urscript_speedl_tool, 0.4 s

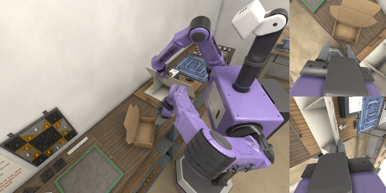R 101 717 893, 32 87 39, 55 -50 67, 7. L 16 663 470, -43 90 4, 9 0 100, 50. Base. Camera 976, -6 72 69, 100 9 0

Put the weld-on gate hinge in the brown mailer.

speedl(in_tool([0.079, -0.033, -0.019, 0.01, -0.02, 0.02]), a=5) # right
rq_move(239) # right
speedl(in_tool([0.000, 0.000, 0.000, 0.00, 0.00, 0.00]), a=5) # left
rq_move(120) # left
set_base([0.000, 0.000, 0.000])
